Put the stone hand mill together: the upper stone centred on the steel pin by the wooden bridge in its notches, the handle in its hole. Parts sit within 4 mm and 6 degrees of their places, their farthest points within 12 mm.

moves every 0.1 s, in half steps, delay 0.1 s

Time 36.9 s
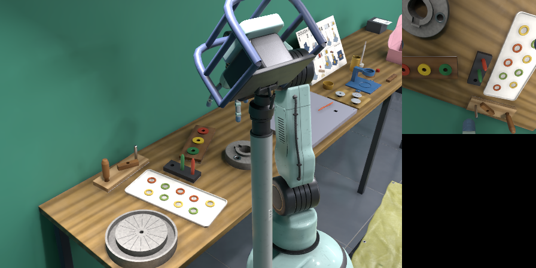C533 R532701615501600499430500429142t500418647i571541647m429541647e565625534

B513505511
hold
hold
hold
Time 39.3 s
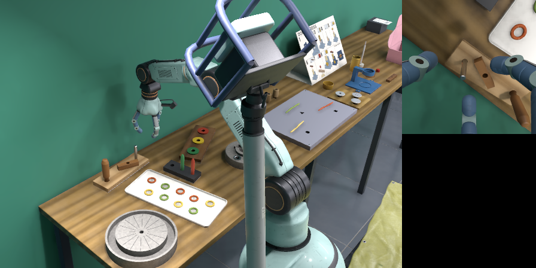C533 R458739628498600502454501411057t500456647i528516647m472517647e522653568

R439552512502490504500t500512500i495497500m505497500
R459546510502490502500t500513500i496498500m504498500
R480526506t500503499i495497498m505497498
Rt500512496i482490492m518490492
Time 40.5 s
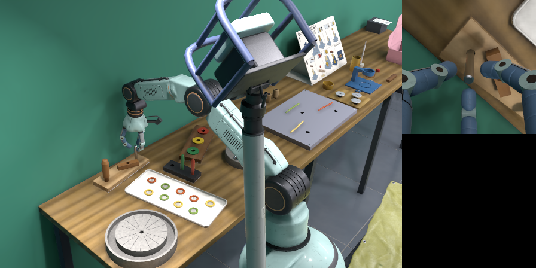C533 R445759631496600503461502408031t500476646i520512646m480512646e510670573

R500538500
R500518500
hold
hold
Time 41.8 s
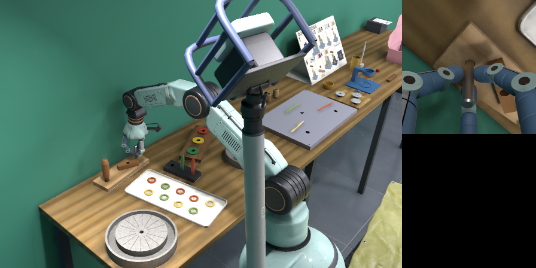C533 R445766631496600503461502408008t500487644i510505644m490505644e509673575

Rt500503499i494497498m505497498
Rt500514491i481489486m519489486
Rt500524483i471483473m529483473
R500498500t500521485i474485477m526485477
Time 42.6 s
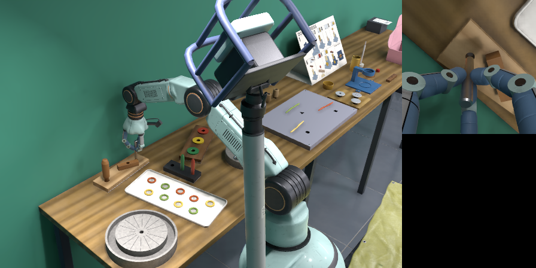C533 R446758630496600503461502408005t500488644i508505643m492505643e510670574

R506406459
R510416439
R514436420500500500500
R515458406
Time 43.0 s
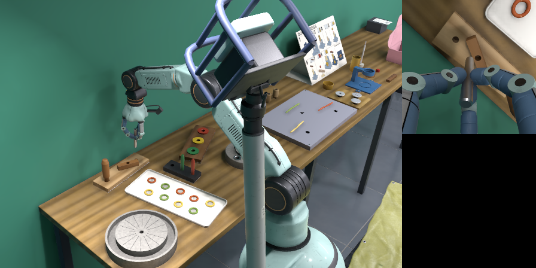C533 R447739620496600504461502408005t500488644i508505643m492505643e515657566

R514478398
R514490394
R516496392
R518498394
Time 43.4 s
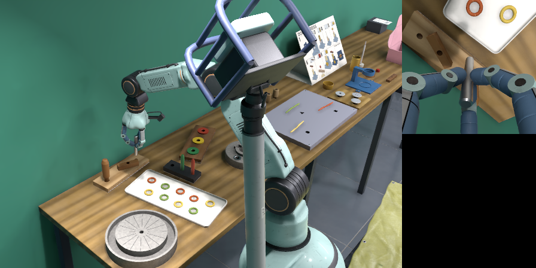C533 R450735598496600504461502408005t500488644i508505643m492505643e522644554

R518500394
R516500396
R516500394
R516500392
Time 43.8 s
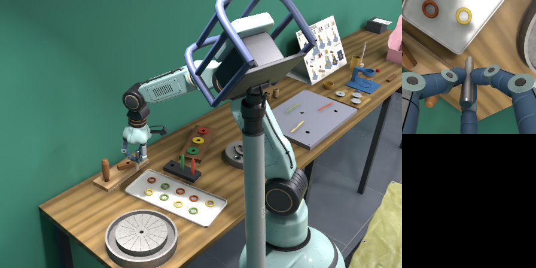C533 R454735575496600504461502408005t500488644i508505643m492505643e529636543

R516500394498500500500
R516500396i472483474
R516500394
R516504394
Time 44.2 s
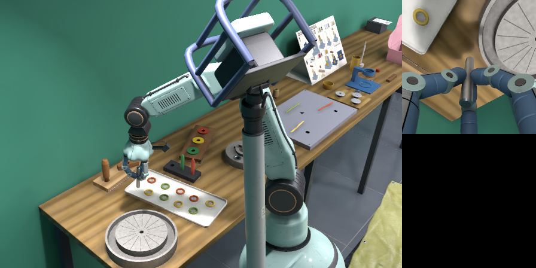C533 R458735551496600504461502408005t500488644i508505643m492505643e535631535

R516514396
R514528398
R512546414
R508560437
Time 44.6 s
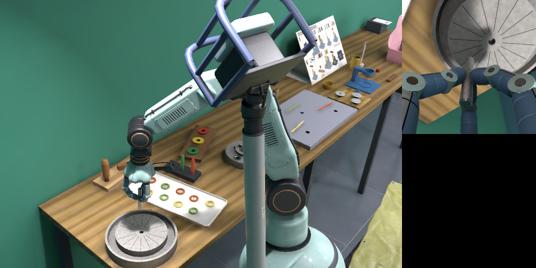C533 R462740529496600505461503408005t500488644i508505643m492505643e537629529

R505558465t500524484i474482476m527482475
R503548486t500521486i476489480m524484477
R502528496i476489480
R500508500t500496504i507507507m493502505
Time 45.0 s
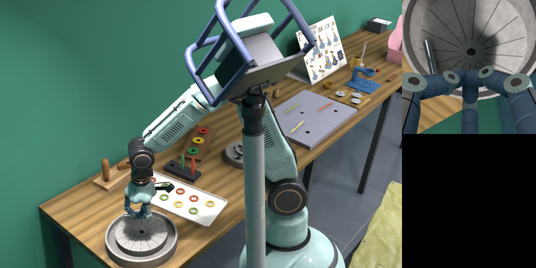C533 R463751522496600504461502408000t500491642i504500640m496504641e531631527

Rm493502505
Rt500499501i501503503m500498501
Rt500513493i484492489m518489488
Rt500499501i502502501m498501501
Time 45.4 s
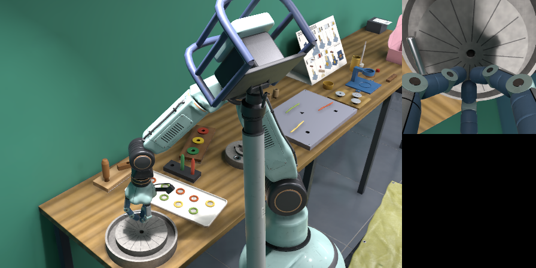C533 R463751522496600504461502408003t500489645i508504645m492504645e531632527

hold
hold
hold
hold
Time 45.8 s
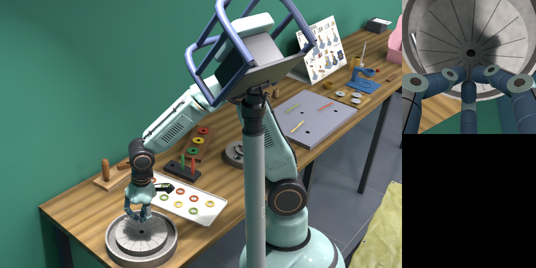C533 R463751522496600504461502408008t500488646i510506646m490506646e531632527

hold
R499500506500492500500t500496500i504502500m496503500
R495500515500484498500t500484500i514508500m486508500
R494502521500480498500t500473500i524514500m476514500
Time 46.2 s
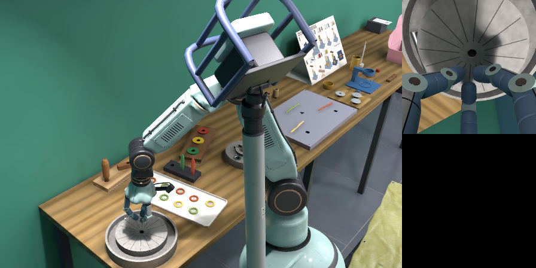C533 R463751523496600504465502407013t500485646i512507646m488507646e531632527

R494502523500480498500t500469501i531518501m469518501
R492502525500480498500t500463500i534520500m466520500
R491502527500480498500t500470500i527515500m473516500
R491504531500480498500t500481499
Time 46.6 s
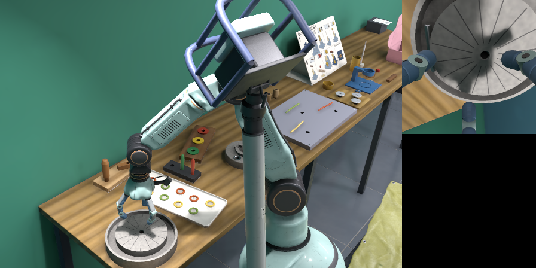C533 R461752528497600503479502402091t500446648i546527647m454527648e529632529

R491504533500480500500i508504499
R491504535500480500500
R490506537500482498500
R489510535500482498500
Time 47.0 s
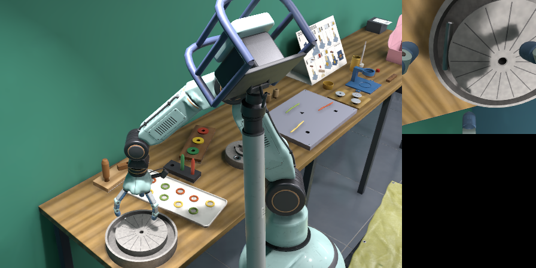C533 R459753536498600502494502400117t500433647i558533647m443533647e528634531

R489510535500480498500
R491512535500480498500
R491514533500480500500
R491516529500480500500
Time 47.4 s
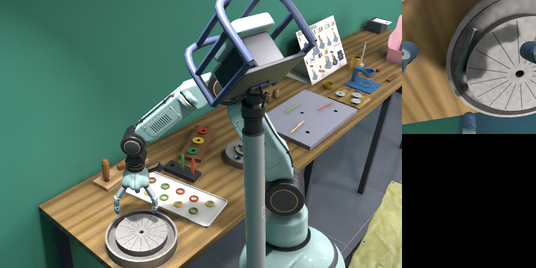C533 R457755543499600501509501400118t500433647i558533646m442533647e524636534

R492518523500480498500
R494518519500482498500
R498520516500482500500
R497524512500486500500
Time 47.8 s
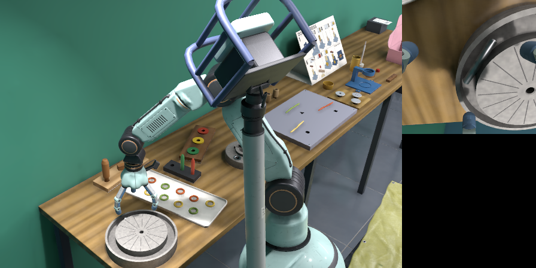C533 R455759548500600500523500403118t500433647i558533646m442533647e521639537

R499528508500492500500
R498520504
hold
hold
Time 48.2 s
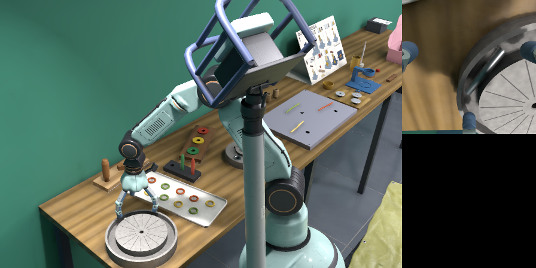C533 R455764550500600500528500404118t500433647i558533646m442533647e518641538

hold
R504504498500504500500
R506512497500506500500
R504518500500504500500
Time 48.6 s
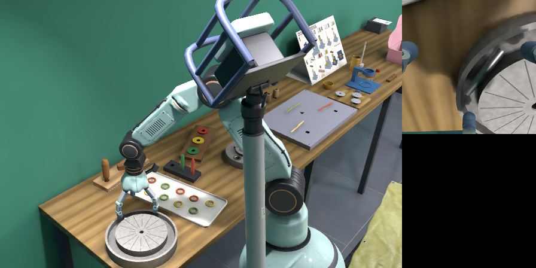C533 R456764549500600500526500404118t500433647i558533646m442533647e518641538

R502522500
R500522500
R500520500500502500500
R502514502500506500500
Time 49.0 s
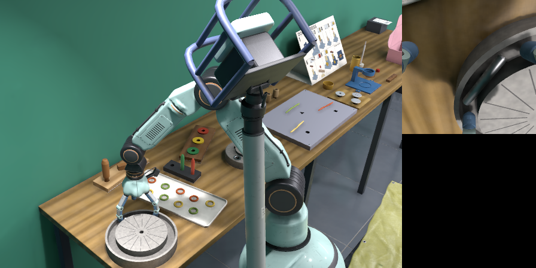C533 R456769549500600500525500403118t500433647i558533646m442533647e516643539

R506508503500508500500
R508504503500508500500
R508502501500510500500
R510500499500510500500
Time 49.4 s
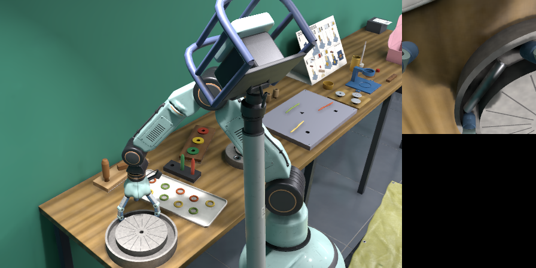C533 R457770550500600500520500402118t500433647i558533646m442533647e515643539

R512500499500508500500
hold
R500500502500498500500
R488500501500488500500
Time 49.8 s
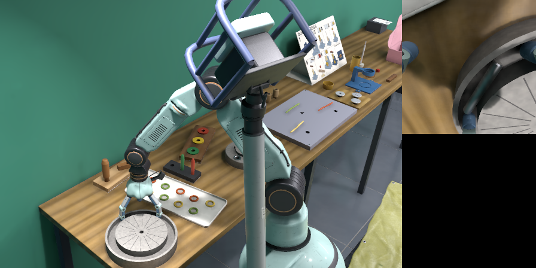C533 R459770550500600500515500401118t500433647i558533646m442534647e516643539

R482500502500482500500
R486500501
R494500501500496500500
hold
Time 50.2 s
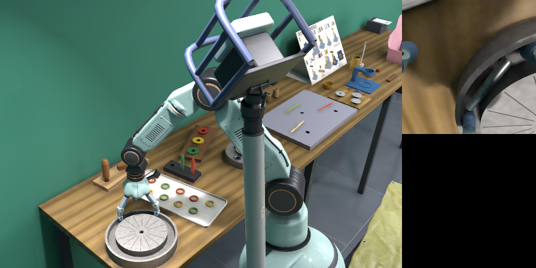C533 R456770550500600500524500403118t500433647i558533646m442534647e515644540

hold
R500502500t500508500i494497500m504497500
Rt500513500i489494500m510494500
Ri489494500
R500502500t500497500i498499501m501500500
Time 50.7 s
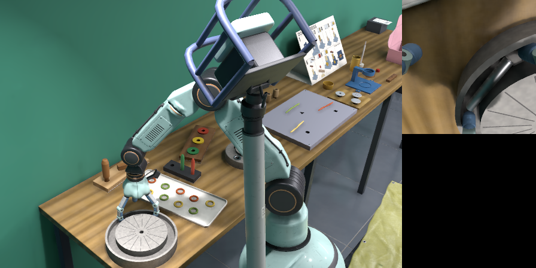C533 R456770550500600500524500403108t500440647i554531646m446531647e515644540

Rt500499500i495497501m504498500
Rt500504500i490494500m509495500
Rt500510500i488493500m512493500
Rt500510499i487492499m512493499
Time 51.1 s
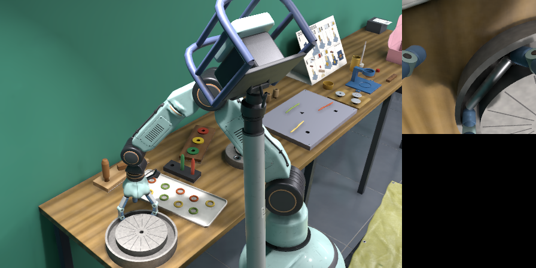C533 R456770550500600500524500403097t500443647i549528647m451528647e515644540

R500498500i487493499m512494499
R500496500
R500496500t500495500i498503500m502503500
Rt500494501m502504500
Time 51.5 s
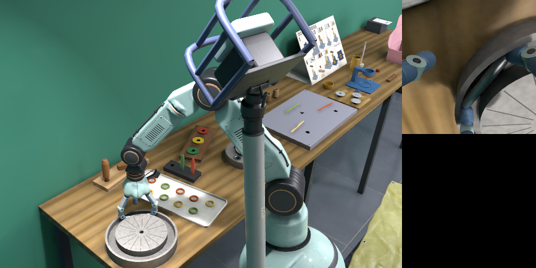C533 R456770550500600500524500403087t500453646i547523646m452524647e515644539

Ri498505500m503504500
hold
Rm504501500
Ri496501500
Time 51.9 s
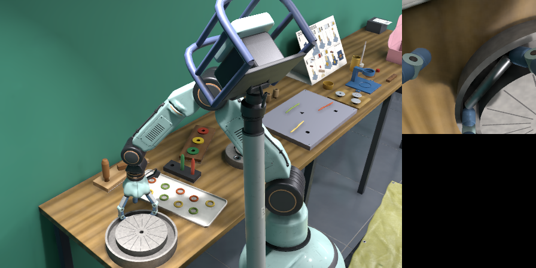C533 R456770550500600500524500403094t500447647i549528646m452528647e515644539

Ri495500501m505500500
R500490500
R500478500i494498501m505499500
R501466492i494498500
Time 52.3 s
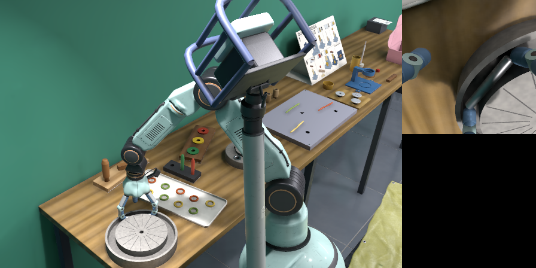C533 R456768550500600500524500403095t500447647i549529647m452529647e515643539

R504460483i494497500m506498500
R509468469500502500500i494498499
R513482452i500499500m500499500
R516494442500500500500i503500500m497500500
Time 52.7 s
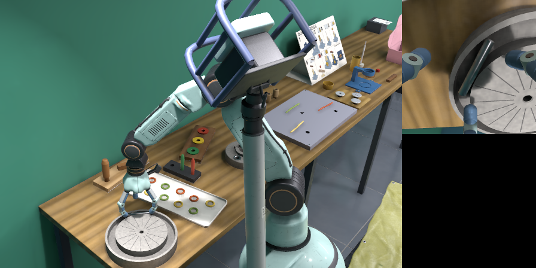C533 R458761545500600500523500403087t500447647i543526647m457527647e520639537

R516500442m497500500
R517504444
R515506450
R510510463
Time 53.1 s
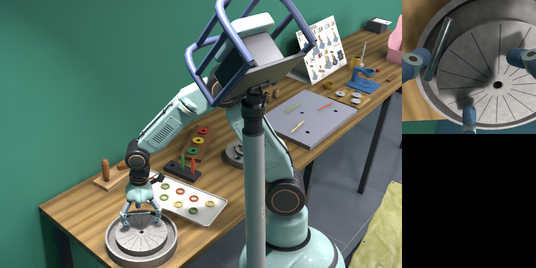C533 R461761533500600501524501403090t500446647i546527647m454527647e523637532

R506516477
R503516490
hold
R500504500
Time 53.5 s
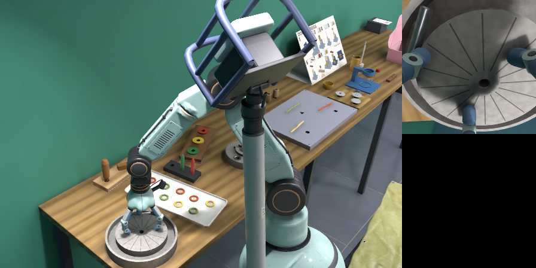C533 R462764528500600500523500403090t500446647i546526647m454527647e522637530

R500504500
R500504500
Ri501501500
hold
R500492502500502502500
R499476506500508502500m499500500
R497470510500518500500
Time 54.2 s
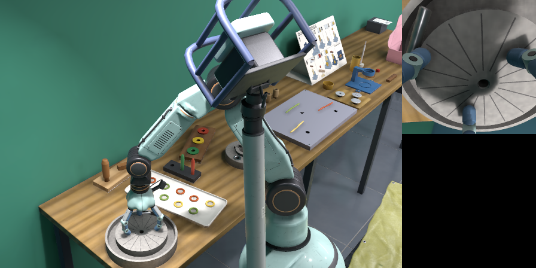C533 R463764528500600500523500403091t500446647i546527646m454527647e522637530

R497482512500528500500
R497492514500536500500
R497496514500538500500
R497496514500536500500
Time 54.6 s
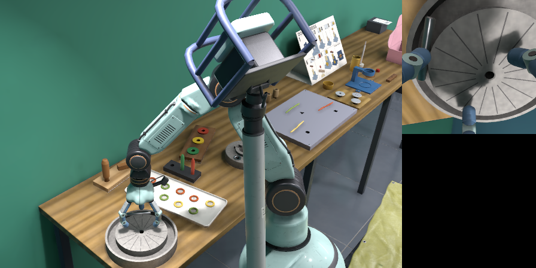C533 R462759531500600500504500400091t500446647i546527647m454527647e524636531

R496498517500538500500
R496498517500538500500
R496498517500536500500
R496498517500536500500
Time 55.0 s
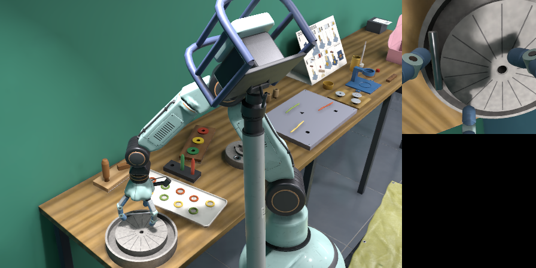C533 R461759534500600500475500403091t500446647i546527647m454527646e524636532

R496500518500538500500
R496500518500538500500
R498500516500536500500
R498500516500536500500
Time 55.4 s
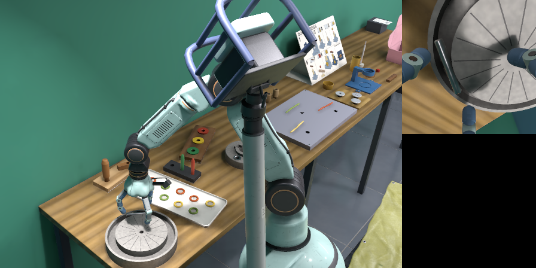C533 R460758538500600500449500414091t500446647i546527647m454527646e524636533

R496500517500538500500
R495502515500538500500
R497502514500536500500
R497500514500538500500
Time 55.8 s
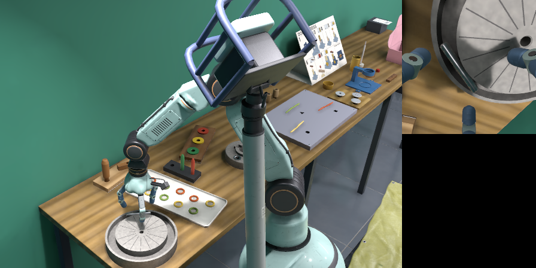C533 R459759541500600500427500431091t500446647i546527647m454527646e523637535

R497500514500538500500
R497500512500536500500
R497500512500536500500
R497502512500538500500
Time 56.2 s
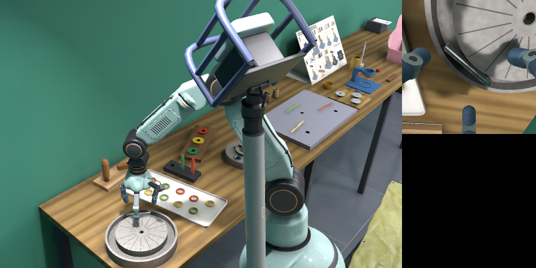C533 R459759544500600500411500454091t500446647i546527647m454527646e523637536

R497502510500538500500
R497500510500536500500
R497500510500536500500
R499502508500536500500
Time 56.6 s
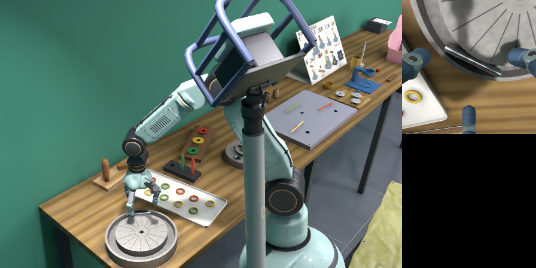C533 R458759547500600500402500481091t500446647i546527647m454527646e522638537

R499502506500538500500
R499502506500538500500
R499502508500536500500
R499504506500534500500
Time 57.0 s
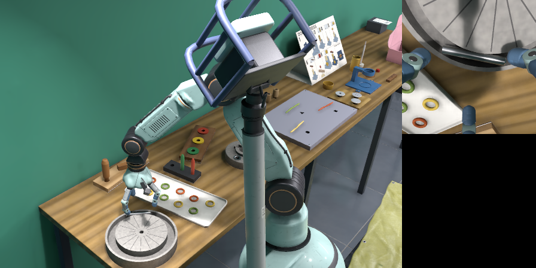C533 R458759548501600500400501510091t500446647i546527647m454527646e522638537

R499504506500532500500
R498504504500522500500
R500502502500510500500
hold
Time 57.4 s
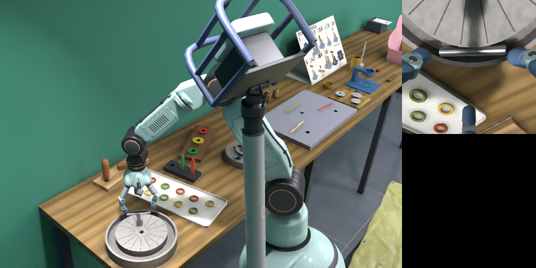C533 R458760550501600500405501531091t500446647i546527647m454527646e521639538

hold
R500500500500498502500t500499500i501501500m499501500
R498504500499498506500t500488500i510506500m490506500
R498508500499496510500
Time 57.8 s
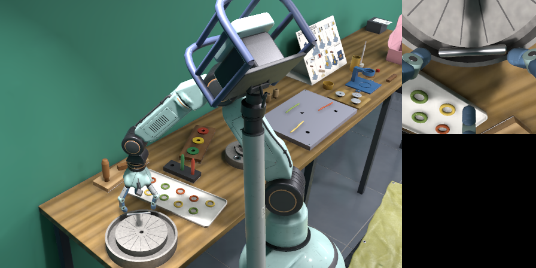C533 R458760550500600500405500532091t500446647i547527647m454527647e521639538

R500510500497494512500
R500510500497496512500
R500510502497496512500
R498510502497496512500i501500500
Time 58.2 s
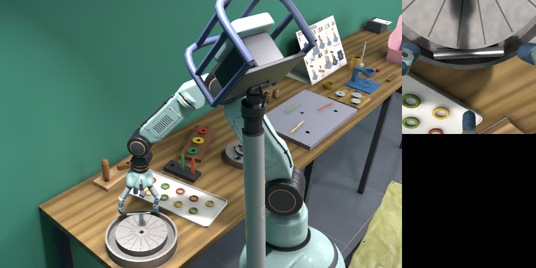C533 R457762550492600498405493530114t500435647i556533647m444532647e523638539

R498514502
R500518500
R500520500m499500500
R500518502
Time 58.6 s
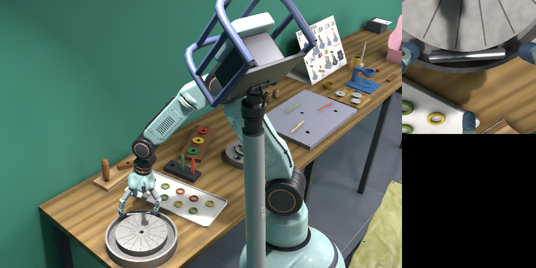C533 R457765550487599497405488528114t500435647i557533647m444532647e522638539

R500514504
R498508504
hold
hold
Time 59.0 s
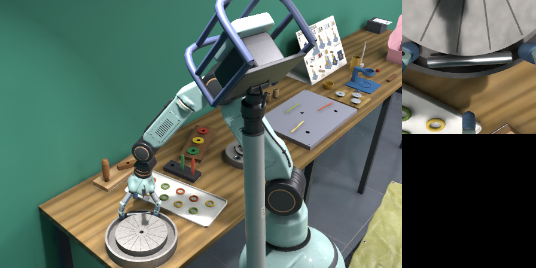C533 R457768551487599497405488528115t500434647i557533647m443532647e520640540

hold
Rt500512500i490494500m510494500
hold
Rt500511500i490494500m510494500
Rt500499500i496498500m504498500
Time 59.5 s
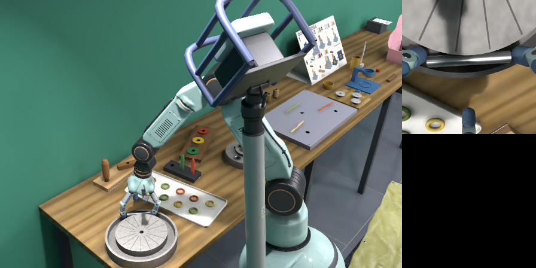C533 R457768551487599497405488528097t500443647i549528647m451528647e520640540

Rt500493500i499500500m501500500
Rt500498500i494496500m505497500
Rt500505500i488493499m511494499
Rt500511500i484491499m515492499
hold
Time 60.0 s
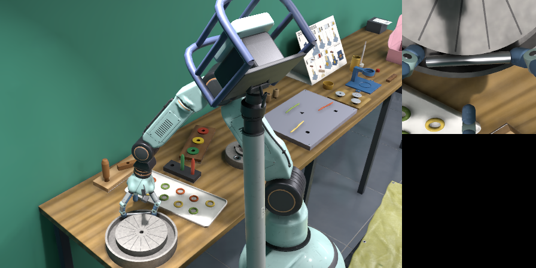C533 R456768551487599497405488528092t500441647i546527647m458524646e520640540

Rt500515499i484487498m512493498
Rt500517499i486485498m509495498
R500500500t500513499i491486498m503498499
Rt500510500i495486499m497502501
